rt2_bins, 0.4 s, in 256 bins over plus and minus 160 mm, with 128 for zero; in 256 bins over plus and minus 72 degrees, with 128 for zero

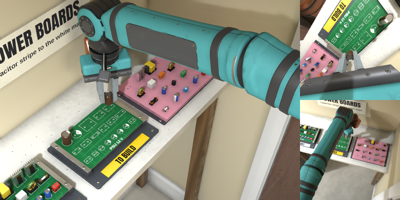R 787 71 63, -7 3 -100, 45 89 0, 20. Camera 173 539 873, 48 -48 -73, -68 -73 3

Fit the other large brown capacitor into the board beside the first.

0 124 185 120 128 127 62 254
